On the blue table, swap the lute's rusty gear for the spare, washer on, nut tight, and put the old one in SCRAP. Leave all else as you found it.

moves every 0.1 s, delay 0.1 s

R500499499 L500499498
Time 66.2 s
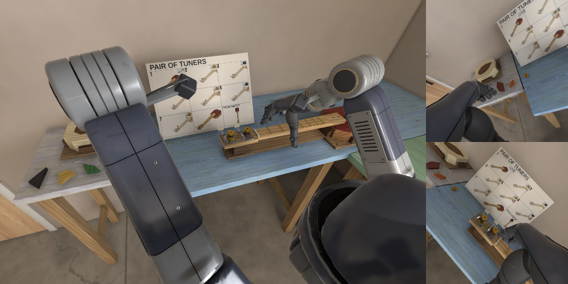C543 R548591360500600499448501585096t515488623i521606624m504606625r487607622l472604602e598594298 L461574322500600500553500415096t515512623i521394624m504394625r487393622l472396602e509574255

B501496500
R499499498 B504487500
L501500500 B509475500
B513464501
B516456501
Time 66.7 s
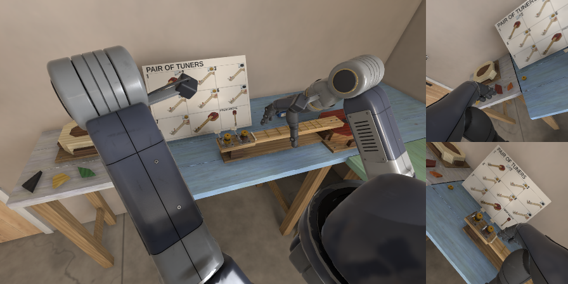C542 R548591361500600500448500585096t515488623i521606624m504606625r487607622l472604602e599594300 L462574323500600500552500415096t515512623i521394624m504394625r487393622l472396602e510574256

B517452501
B517450500
B516452500
B515458501
B512466501
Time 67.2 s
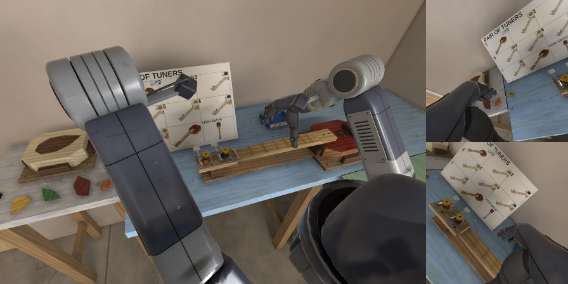C543 R547591360500600499448501585096t515488623i521606624m504606625r487607622l472604602e597594298 L461574322500600499552499415096t515512623i521394624m504394625r487393622l472396602e508574254

B508477500
B504489500
hold
hold
hold
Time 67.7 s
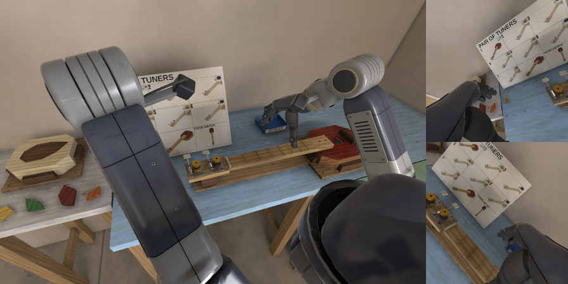C543 R547591360500600500448501585096t515488623i521606624m504606625r487607622l472604602e598594299 L461574322500600500553500415096t515512623i521394624m504394625r487393622l472396602e509574255

hold
hold
hold
hold
hold
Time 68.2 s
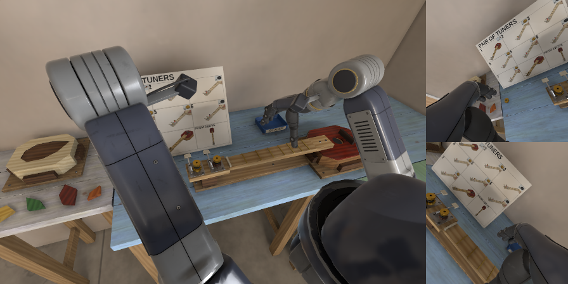C543 R547591360500600499448501585096t515488623i521606624m504606625r487607622l472604602e598594298 L461574322500600499553499415096t515512623i521394624m504394625r487393622l472396602e509574255

hold
hold
Rm500497500
Ri498500500m500480498r500487501l500497502
Ri496500500m500453483r500460494l502476507
Ri495500500m502445459r502439468l506444494
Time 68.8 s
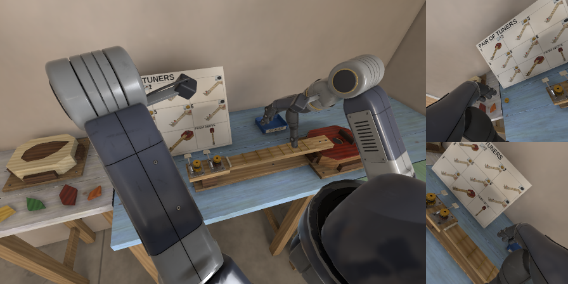C543 R548591360500600499448501585096t515488623i520606624m504592624r487598622l472602604e598594298 L462574322500600499553499415096t515512623i521394624m504394625r487393622l472396602e509574255

Rm503462455r503450451l507440465
Ri498500500m502486468r502477458l504464454
Rr501496479l501492468
Rl500501486
Rr500500494l501501494
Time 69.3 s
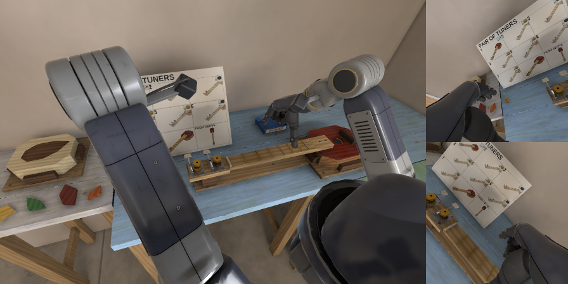C543 R548591360500600499448501585072t515488623i515605624m506544575r490540571l478539564e598594298 L462574322500600500553499415096t515512623i521394624m504394625r487393622l472396602e509574255

L493499494
L484499489
L472500482
Rt500502500i500499500 L462500476e495496509
R494501498500504500500t500510501i500491501 L458500473
